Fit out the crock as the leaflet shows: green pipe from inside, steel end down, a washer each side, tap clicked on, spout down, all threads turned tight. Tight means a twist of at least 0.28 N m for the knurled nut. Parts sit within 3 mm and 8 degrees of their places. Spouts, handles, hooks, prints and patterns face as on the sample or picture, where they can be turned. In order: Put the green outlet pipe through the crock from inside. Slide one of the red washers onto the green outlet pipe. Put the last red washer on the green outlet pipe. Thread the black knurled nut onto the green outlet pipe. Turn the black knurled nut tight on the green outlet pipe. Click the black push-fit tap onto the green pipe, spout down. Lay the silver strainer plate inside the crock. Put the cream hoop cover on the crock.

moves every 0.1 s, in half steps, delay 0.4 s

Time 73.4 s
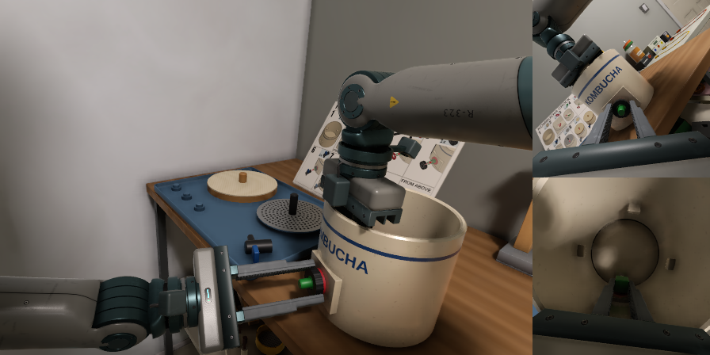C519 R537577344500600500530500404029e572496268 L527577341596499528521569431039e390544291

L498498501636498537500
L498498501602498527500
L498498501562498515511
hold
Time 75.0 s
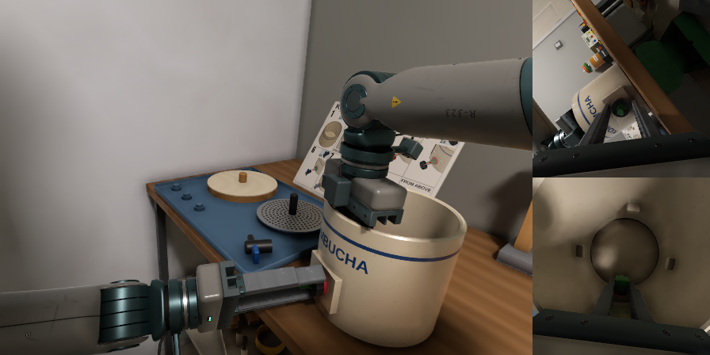C519 R537577344499600500529500404029e572496268 L527577341596499529490592538050e399543276

L499500498356502457500
L500498500354502458500
L500500500354504458500
L499498498356502455500
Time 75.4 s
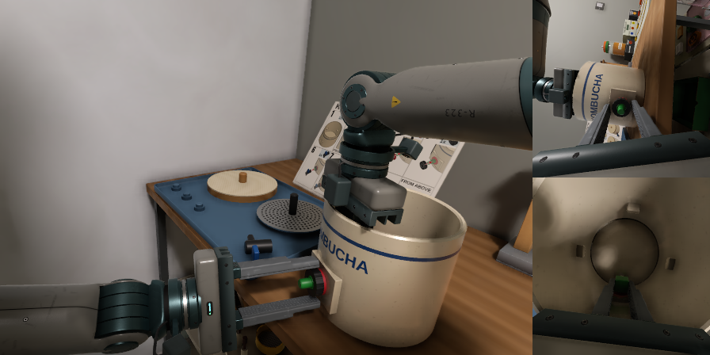C519 R537577344499600500529500404029e572496268 L527577341595499530515588455050e393544286

L498500499356502455500
L498500499356502455500
L499498498356502457500
L499500498356502457500
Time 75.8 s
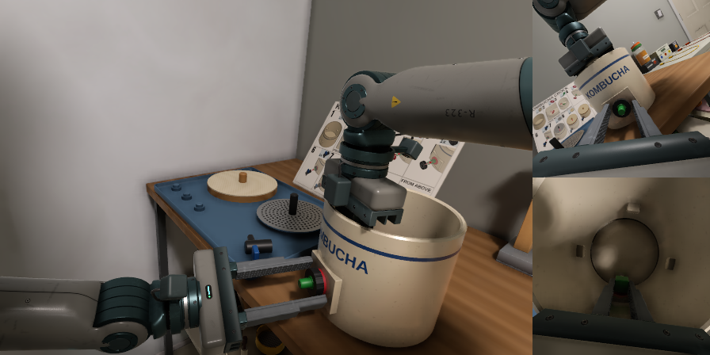C519 R537577344499600500529500404029e572496268 L527577341596499529528536411050e390544292

L499500498363502460500
L498500499399502469500
L498498501440502483500
hold
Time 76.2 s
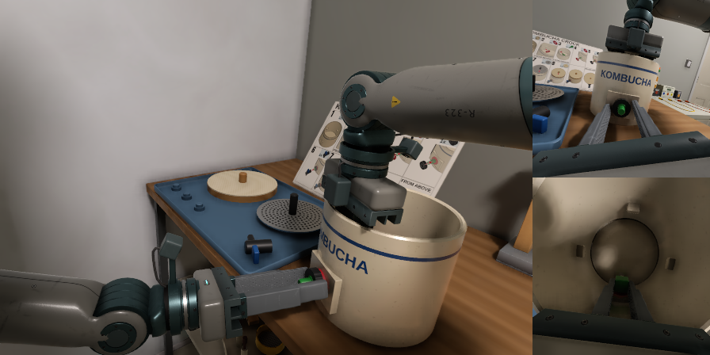C519 R537577344499600500529500404029e572496268 L527577341596499530525448418050e387544301

L499498498
hold
L499500498500500500460
L499498498502500499460
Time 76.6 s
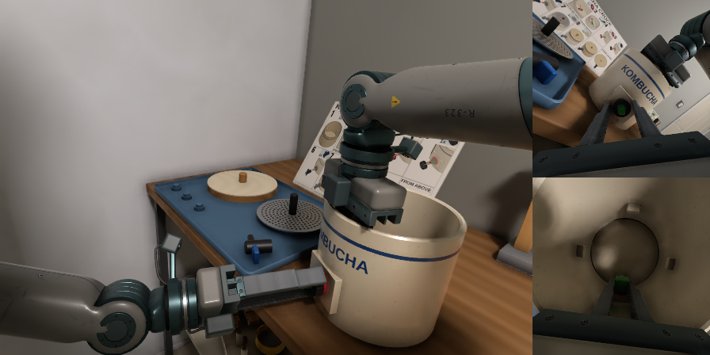C519 R537577344499600499529500404029e572496268 L527577341596499529515415449050e386544306

L499498498502500499460
hold
hold
hold
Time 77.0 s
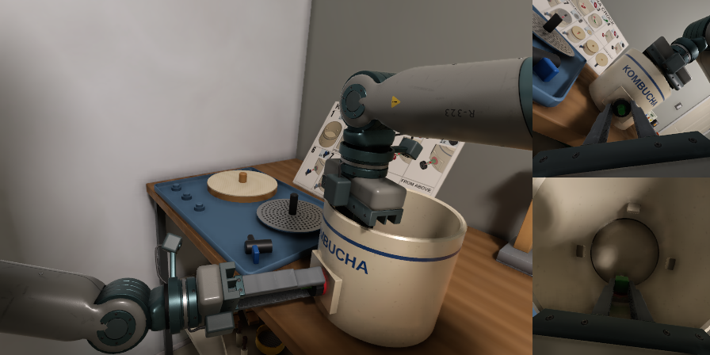C519 R537577344499600500529500404029e572496268 L527577341596499529514415450040e386544306

L499498498538500511500
L499498498576498523500
L499498498608498532500
L499498498621498536500
L499498498626498537500
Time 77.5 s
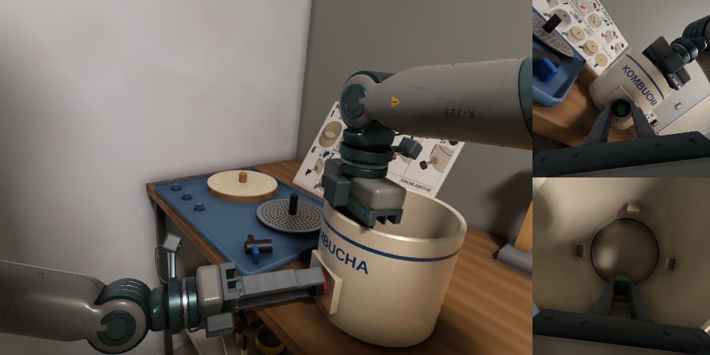C519 R537577344499600500529500404029e572496268 L527577341596499529515417447039e386544306

L499498498628498537500
L499498498629498536500
L499498498628496537500
L499498498623496536500
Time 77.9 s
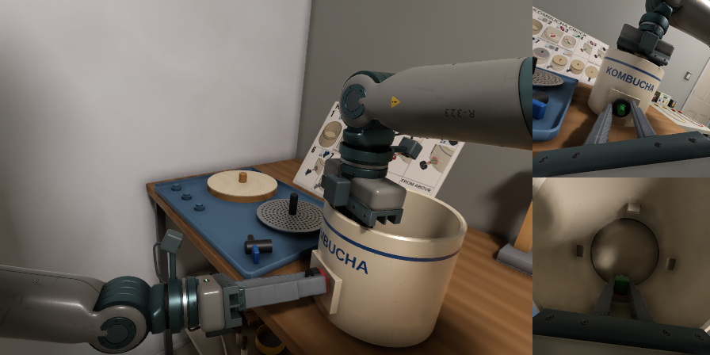C519 R537577344499600500529500404029e573496268 L527577341596499529526465410039e387544301

L499498498616496533500
L500498500611498531500
L498498499605498528500
L498498499577498519500
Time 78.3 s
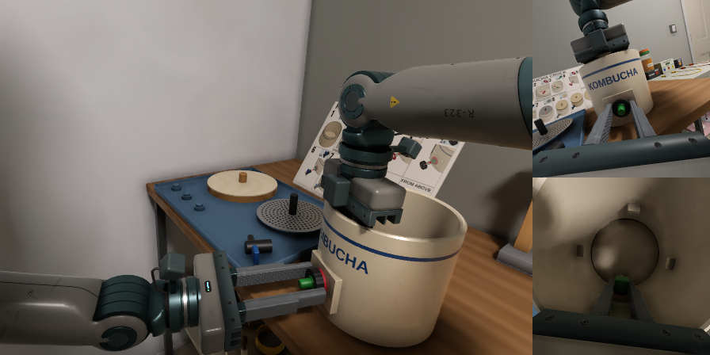C519 R537577344499600500530500405029e572496268 L527577341596500528527534410039e389544294

hold
hold
L498498499508498500500
hold
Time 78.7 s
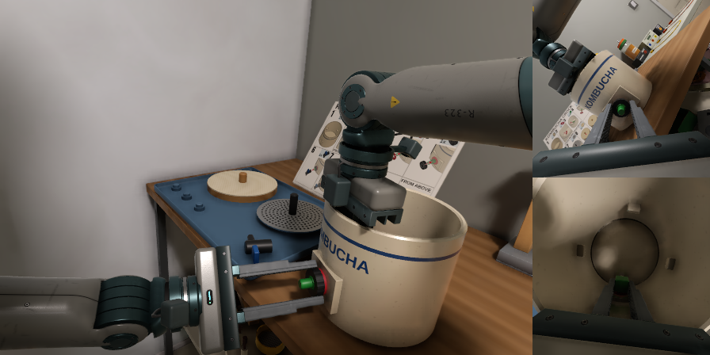C519 R537577344499600500530500405029e573496268 L527577341596500528517580442039e391544289

hold
hold
L498498501528498505500
L498498501554496515500
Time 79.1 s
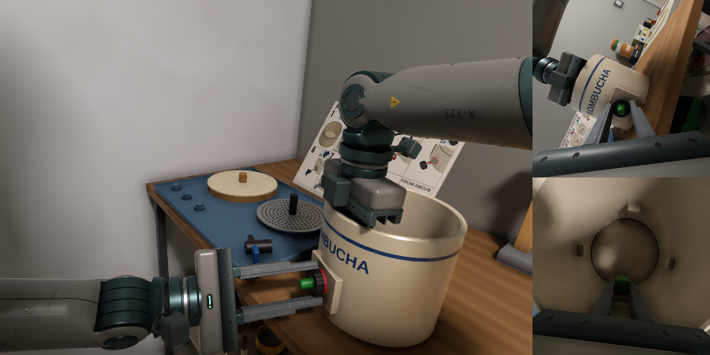C519 R537577344499600500530500405029e573496268 L527577341596500528515585449039e391544289

L498498501576496521500
L500498500582496522500
L499498498564498516500
hold
hold
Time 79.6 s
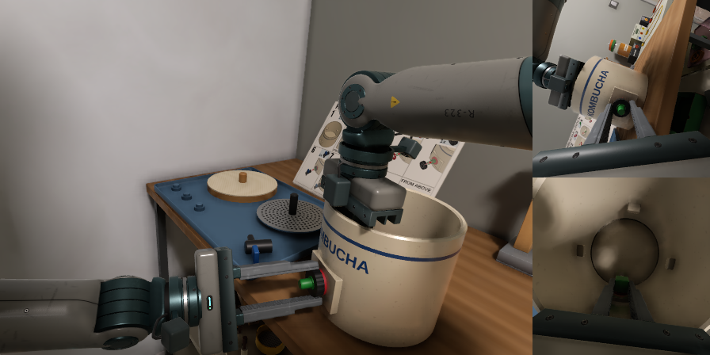C519 R537577344499600500530500405029e573496268 L527577341596500528511592463039e393544286

hold
hold
hold
L498498499533498508500
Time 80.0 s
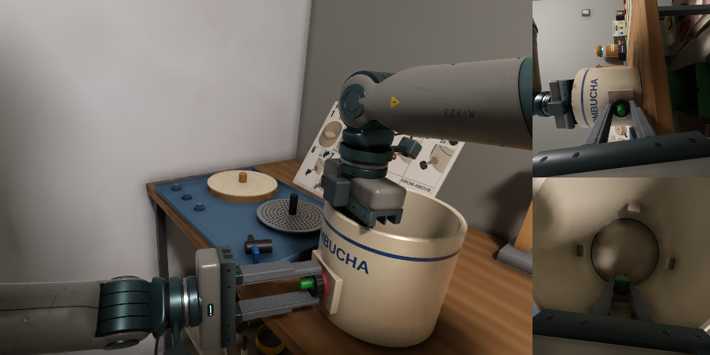C519 R537577344499600500530500404029e573496268 L527577341596500529502600492039e394544283

L498500499558498516500
L498500499558498516500
hold
hold
